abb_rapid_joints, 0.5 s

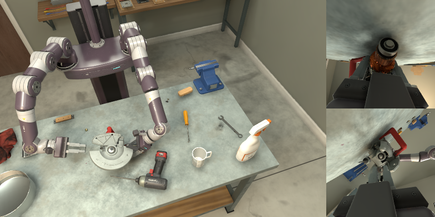R joints 25 77 -1 73 -107 -82 -119, 554 -186 1013, 24 93 -26, -80 34 49, 17. L joints 1 82 24 18 -126 -74 -129, 591 23 934, -7 -78 -62, 98 -18 11, 62. Torso joints 827. Base. Camera 1210 42 2007, -60 16 -78, 30 95 -3
T_ROB_R: MoveAbsJ [25.0,77.2,-0.5,72.7,-106.8,-82.1,-119.3], vmax, fine, tool0;
T_ROB_R: g_MoveTo 16.8;
T_ROB_L: MoveAbsJ [0.9,81.9,23.7,18.4,-125.9,-73.7,-129.0], vmax, fine, tool0;
T_ROB_L: g_MoveTo 61.6;
Set_torso [827.1];
Set_base [0.0,0.0,0.0];

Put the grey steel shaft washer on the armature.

T_ROB_R: MoveAbsJ [21.3,79.0,0.4,71.2,-106.4,-80.1,-125.0], vmax, fine, tool0;
T_ROB_R: g_MoveTo 12.0;
T_ROB_L: MoveAbsJ [0.7,83.0,22.9,18.1,-125.7,-73.7,-128.7], vmax, fine, tool0;
T_ROB_L: g_MoveTo 51.6;
